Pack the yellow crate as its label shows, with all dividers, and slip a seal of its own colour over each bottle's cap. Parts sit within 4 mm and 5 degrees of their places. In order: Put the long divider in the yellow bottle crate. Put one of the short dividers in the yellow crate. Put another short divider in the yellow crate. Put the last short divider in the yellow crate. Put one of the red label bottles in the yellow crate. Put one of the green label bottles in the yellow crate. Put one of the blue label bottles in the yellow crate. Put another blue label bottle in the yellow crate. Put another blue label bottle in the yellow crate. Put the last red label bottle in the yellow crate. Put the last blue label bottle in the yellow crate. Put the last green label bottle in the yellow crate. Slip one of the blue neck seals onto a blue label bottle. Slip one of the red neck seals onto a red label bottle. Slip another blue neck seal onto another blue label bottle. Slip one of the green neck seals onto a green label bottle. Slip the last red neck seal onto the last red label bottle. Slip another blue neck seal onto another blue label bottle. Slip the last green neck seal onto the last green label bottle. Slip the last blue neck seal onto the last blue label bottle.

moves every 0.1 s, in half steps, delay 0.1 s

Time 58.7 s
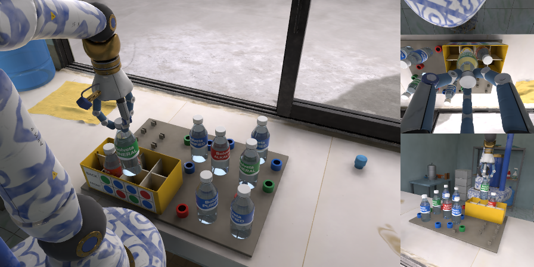C539 R447619403499600501444499583024t500481646i518510646m482510646e432530326

R500550500
R500564500
R500574500
R501566498
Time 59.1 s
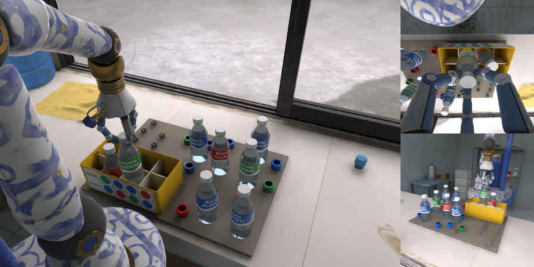C539 R447632403499600502444498583024t500481646i518510646m483510646e437530332

R500548500
R498530499
R500516500
R501508498
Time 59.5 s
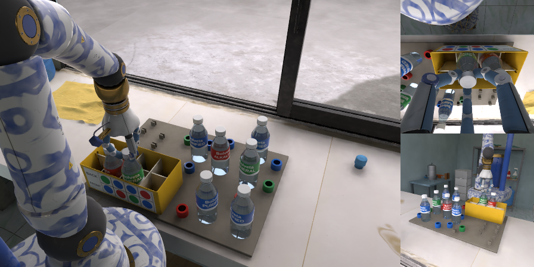C539 R447641403499600502444498583024t500481646i518510646m483510646e440530336

R501504498
R500502500t500513494i479490489
R500502500
hold
